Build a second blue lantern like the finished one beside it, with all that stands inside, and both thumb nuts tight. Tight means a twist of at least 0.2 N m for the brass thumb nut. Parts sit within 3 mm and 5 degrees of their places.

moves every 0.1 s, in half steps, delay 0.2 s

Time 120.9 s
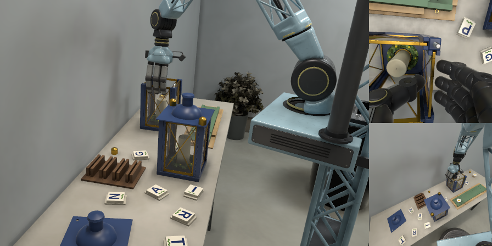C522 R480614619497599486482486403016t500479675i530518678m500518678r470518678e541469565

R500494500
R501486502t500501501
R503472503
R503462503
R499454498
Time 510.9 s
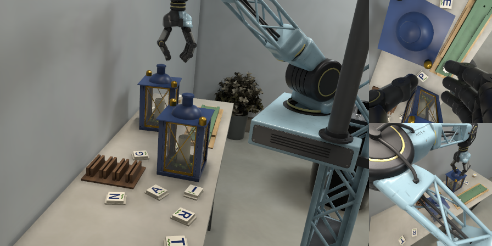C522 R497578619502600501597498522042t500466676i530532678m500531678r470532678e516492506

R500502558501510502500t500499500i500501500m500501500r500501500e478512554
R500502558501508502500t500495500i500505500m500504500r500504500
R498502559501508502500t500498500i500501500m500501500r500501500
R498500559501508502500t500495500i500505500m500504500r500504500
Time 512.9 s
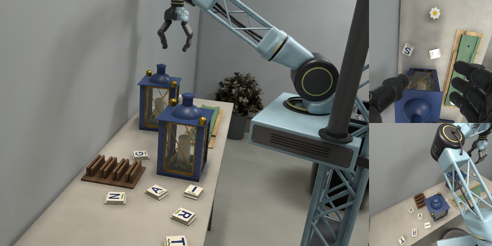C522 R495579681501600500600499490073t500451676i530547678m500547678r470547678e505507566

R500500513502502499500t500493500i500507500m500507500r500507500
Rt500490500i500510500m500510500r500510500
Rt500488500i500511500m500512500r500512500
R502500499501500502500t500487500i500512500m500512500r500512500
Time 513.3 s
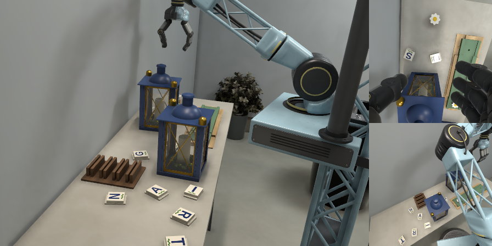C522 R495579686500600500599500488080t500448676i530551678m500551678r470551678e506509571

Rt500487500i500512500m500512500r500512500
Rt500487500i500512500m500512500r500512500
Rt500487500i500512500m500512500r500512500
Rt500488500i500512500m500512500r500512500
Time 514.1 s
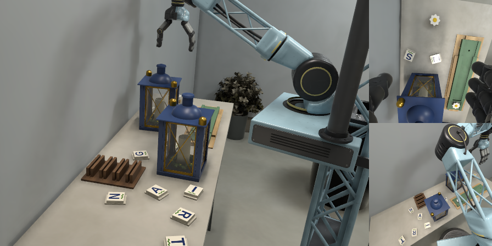C522 R495579686500600500599500488136t500420676i530579678m500579678r470579678e506509571

Ri500505500r500504500
Rt500499500i500501500m500501500r500501500
hold
hold
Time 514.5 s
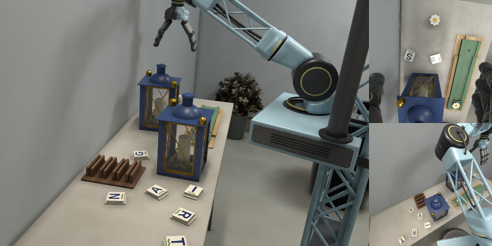C522 R495579686500600500599500488152t500408676i530590678m500590678r470590678e506509571

hold
hold
hold
hold
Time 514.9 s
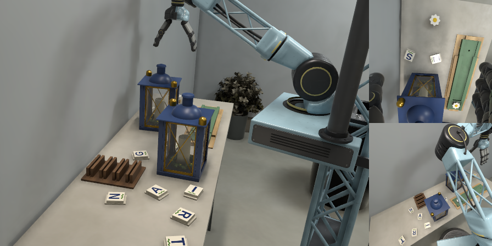C522 R495579686500600500599500488152t500407676i530590678m500591678r470591678e506509571

hold
hold
hold
hold
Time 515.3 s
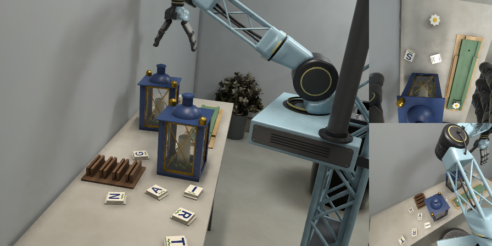C522 R495579686500600500599500488152t500407676i530590678m500591678r470591678e506509571

done
